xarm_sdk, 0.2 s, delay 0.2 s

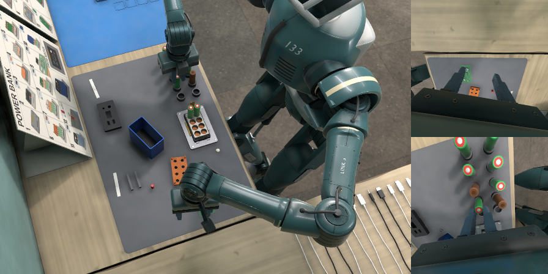R 343 -147 69, -1 0 -100, -100 0 1, 17. L 457 296 137, 0 1 -100, 98 -22 0, 62. Base. Camera 662 723 1432, -21 -42 -88, -93 35 6
right.set_servo_cartesian([343.1, -146.8, 69.4, 179.7, -0.2, -90.1])
right.set_gripper_position(133)
left.set_servo_cartesian([457.0, 296.1, 137.3, -179.8, -0.3, 77.2])
left.set_gripper_position(478)
base.move(0.0, 0.0, 0.0)

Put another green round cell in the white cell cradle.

right.set_servo_cartesian([343.2, -146.8, 80.4, 179.7, -0.2, -90.0])
right.set_gripper_position(69)
